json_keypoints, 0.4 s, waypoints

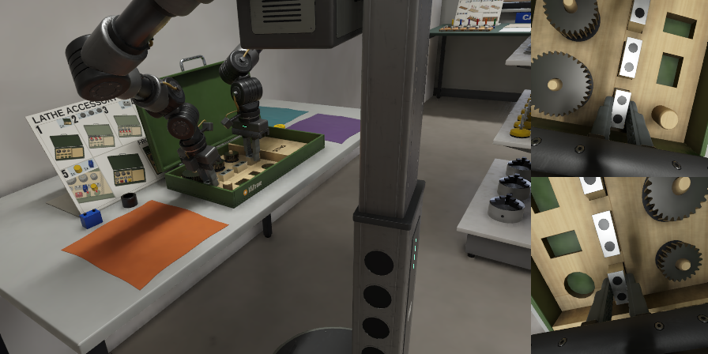R 353 -223 42, 0 -1 -100, 99 -17 0, 19. L 386 -29 36, -5 -31 -95, -98 17 0, 19. Base. Camera -265 860 530, 43 -80 -41, -89 -44 -7
{"right": {"points": [353.3, -222.4, 162.2, 334.0, -220.1, 42.1, 372.8, -226.8, 42.2]}, "left": {"points": [392.6, 7.8, 149.7, 366.8, -25.4, 35.6, 405.5, -32.3, 35.6]}, "base": [0.0, 0.0, 0.000]}

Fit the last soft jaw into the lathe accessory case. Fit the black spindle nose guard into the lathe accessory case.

{"right": {"points": [353.7, -223.3, 157.1, 337.9, -221.7, 37.1, 369.8, -227.1, 37.2]}, "left": {"points": [392.5, 8.0, 148.3, 370.4, -26.0, 34.2, 402.4, -31.4, 34.2]}}
